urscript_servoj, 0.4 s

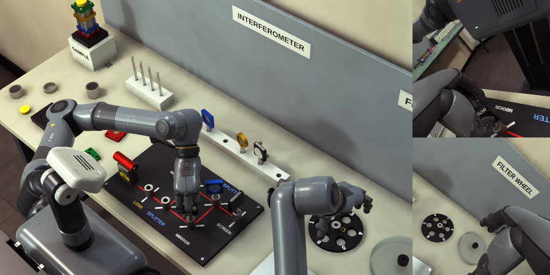R joints 19 88 23 121 88 -96 35, 479 -372 1179, 0 0 -100, 100 0 0, 96, tips 17 -13 122, 29 106 123, 6 107 125, -18 107 121. L joints 64 58 -47 122 125 -84 -56, 380 39 977, -5 -1 -100, 69 72 -5, 26, tips 16 -26 124, 25 -68 125, 6 -68 124, -13 -41 64. Torso joints 588. Base. Camera -306 -864 2424, 45 52 -73, 70 -71 -8
servoj([0.3351, 1.5426, 0.3928, 2.1057, 1.5436, -1.6674, 0.6097]) # right
rq_move(0) # right
set_thumb([0.017, -0.013, 0.122]) # right
set_index([0.029, 0.106, 0.123]) # right
set_middle([0.006, 0.107, 0.125]) # right
set_ring([-0.018, 0.107, 0.121]) # right
servoj([1.1157, 1.0166, -0.8210, 2.1325, 2.1818, -1.4664, -0.9788]) # left
rq_move(187) # left
set_thumb([0.016, -0.026, 0.124]) # left
set_index([0.025, -0.068, 0.125]) # left
set_middle([0.006, -0.068, 0.124]) # left
set_ring([-0.013, -0.041, 0.064]) # left
set_torso([0.588])
set_base([0.000, 0.000, 0.0000])

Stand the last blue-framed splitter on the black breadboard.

servoj([0.3271, 1.5363, 0.3965, 2.1139, 1.5371, -1.6668, 0.6125]) # right
servoj([1.1219, 1.1275, -0.7638, 2.1499, 2.1972, -1.3881, -0.8400]) # left
rq_move(186) # left
set_thumb([0.016, -0.025, 0.124]) # left
set_index([0.026, -0.068, 0.125]) # left
set_ring([-0.013, -0.041, 0.067]) # left
set_torso([0.591])
set_base([0.000, 0.000, 0.0002])
